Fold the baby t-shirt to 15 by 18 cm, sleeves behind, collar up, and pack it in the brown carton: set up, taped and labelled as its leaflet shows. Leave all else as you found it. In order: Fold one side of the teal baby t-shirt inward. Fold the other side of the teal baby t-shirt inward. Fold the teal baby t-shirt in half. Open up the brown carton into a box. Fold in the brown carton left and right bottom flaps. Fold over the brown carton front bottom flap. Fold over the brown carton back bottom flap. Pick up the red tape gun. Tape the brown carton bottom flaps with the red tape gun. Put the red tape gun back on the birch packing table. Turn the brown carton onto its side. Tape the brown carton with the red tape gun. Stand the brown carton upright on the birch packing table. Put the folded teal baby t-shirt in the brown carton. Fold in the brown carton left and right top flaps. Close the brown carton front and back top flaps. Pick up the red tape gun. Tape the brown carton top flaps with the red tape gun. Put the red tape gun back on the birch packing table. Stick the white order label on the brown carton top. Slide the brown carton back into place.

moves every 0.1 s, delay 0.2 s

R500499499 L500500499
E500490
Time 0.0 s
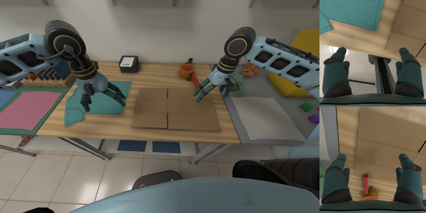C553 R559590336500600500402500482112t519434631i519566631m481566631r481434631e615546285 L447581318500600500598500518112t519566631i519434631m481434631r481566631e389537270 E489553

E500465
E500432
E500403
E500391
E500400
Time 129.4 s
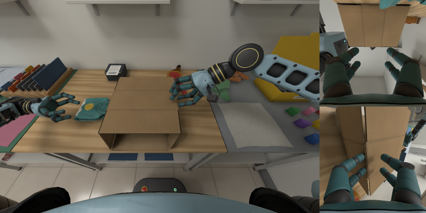C551 R518574322426567501433426501034t519474631i519525631m481525631r481475631e617547273 L405589323600500499501500600060t518538631i519462631m481462631r481538631e376558258 E500552

R523508499500500512500
R520510499500500510500 L501499499
R517509499500500509500
R513508499500500508500
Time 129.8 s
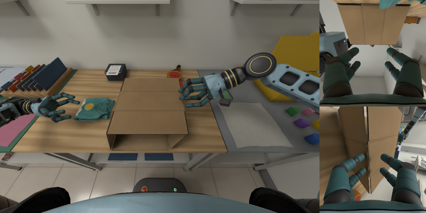C551 R526575322418557501443418501034t519474631i519525631m481525631r481475631e622551264 L405589323600500499501500600060t518538631i519462631m481462631r481538631e376558258 E500552

R511507499500500506500
R507505499500500504500
hold
hold
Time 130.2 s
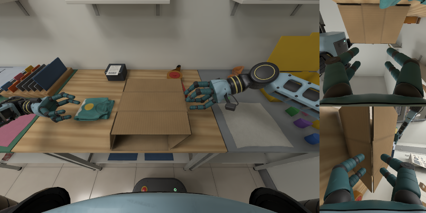C551 R531578322413549501451413501034t519474631i519525631m481525631r481475631e624553259 L405589323600500499501500600060t518538631i519462631m481462631r481538631e376558258 E500552

hold
hold
R503501499500500502500t500488500i500512500m500512500r500488500 L504499499
R505503499500500503500i500513500m500513500r500487500 L508500499
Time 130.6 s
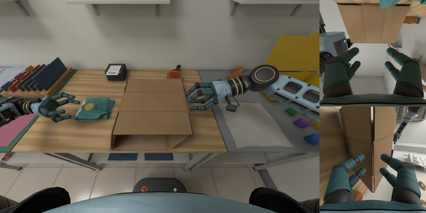C551 R531579322412547501453412501034t519474631i519525631m481525631r481475631e624553259 L405589323600500499501500600060t518538631i519462631m481462631r481538631e376558258 E500552

R507505499500500505500 L512500499
R508506499500500506500r500494500 L515500499
R508507500500499507500 L518500499
R508508500500499508500 L521500499
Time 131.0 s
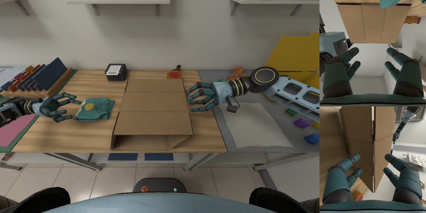C551 R533579322411545501455411501056t519464631i519535631m481536631r481465631e624554258 L407589323600500499501500600060t518538631i519462631m481462631r481538631e375557257 E500552

R508509500500499509500 L524500499
R507510499500500511500 L526501499
R506511499500500511500 L527501499
R504511499500500511500 L527501499
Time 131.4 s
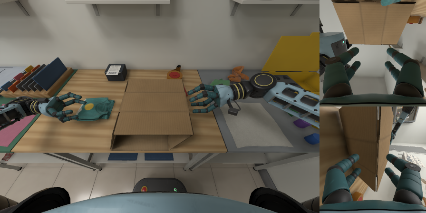C551 R535582322407537500463407501059t519463631i519538631m481538631r481463631e625555256 L413589323600500499501500600060t518538631i519462631m481462631r481538631e375557256 E500552

R502511499500500511500 L528501499
R501511499500500511500e497516502 L528501500
R498512499501500511500e496524501 L528501500
R496513499500500512500e495529500 L527500499
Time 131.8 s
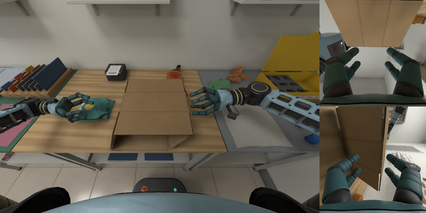C551 R536585322403525500475403501059t519463631i519538631m481538631r481463631e625557256 L422590323600500499501500600060t518538631i519462631m481462631r481538631e374557255 E500552

R493513499500500512500e493532501 L527500499
R491511499500500512500e492531501 L527500499
R489509499500501511500e491529501 L527501499
R488506499500501510500e491526501 L525501499501500500500
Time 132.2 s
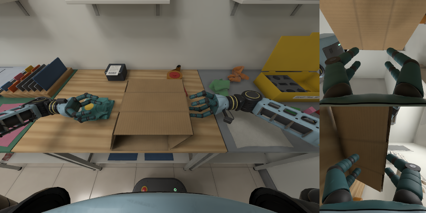C551 R535589322401512500488401500059t519463631i519538631m481538631r481463631e623565256 L431590323600500499501500600060t518538631i519462631m481462631r481538631e374557254 E500552

R486503499e492521502 L518501499
R484501499e493517503
R481500499e492516504
R478500499e491517505
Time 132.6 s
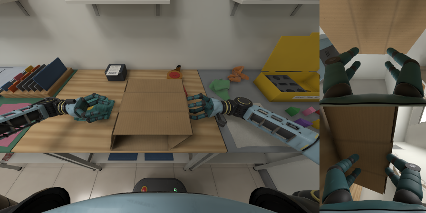C551 R531591322400501500499400500059t519463631i519538631m481538631r481462631e621574256 L439590323600500499501500600060t518538631i519462631m481462631r481538631e375557255 E500552

R477500499e490518505 L500499499
R477500499i500496500m500496500e489518505
R478499499i500493500m500493500e489517505
R480500499i500491500m500491500e490514505
